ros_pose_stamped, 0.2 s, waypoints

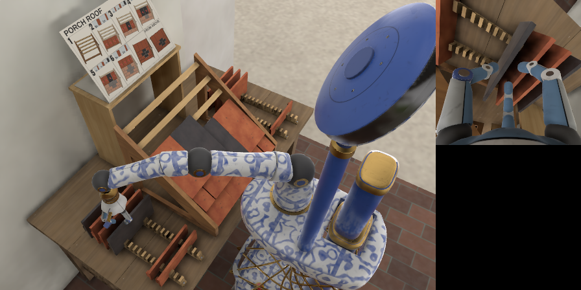R 584 379 888, -1 -1 -100, 100 -2 -1, 40, tips 0 -28 146, 24 14 147, -24 14 146. Base. Camera -111 764 2173, 34 -53 -78, -85 -53 -1
pose: {position: {x: 0.5842, y: 0.3795, z: 0.8881}, orientation: {x: 0.714, y: 0.700, z: -0.005, w: 0.000}}
gripper: {position: 0.0398}
thumb: {thumb_x: 0.0000, thumb_y: -0.0281, thumb_z: 0.1464}
index: {index_x: 0.0240, index_y: 0.0136, index_z: 0.1469}
middle: {middle_x: -0.0241, middle_y: 0.0141, middle_z: 0.1465}
base: {forward: 0.0000, left: 0.0000, turn_left: 0.000}

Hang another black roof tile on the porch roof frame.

pose: {position: {x: 0.5852, y: 0.3802, z: 0.8797}, orientation: {x: 0.715, y: 0.699, z: -0.004, w: 0.002}}
thumb: {thumb_x: 0.0000, thumb_y: -0.0282, thumb_z: 0.1464}
index: {index_x: 0.0243, index_y: 0.0137, index_z: 0.1470}
middle: {middle_x: -0.0238, middle_y: 0.0140, middle_z: 0.1466}
base: {forward: 0.0000, left: -0.0001, turn_left: 0.000}
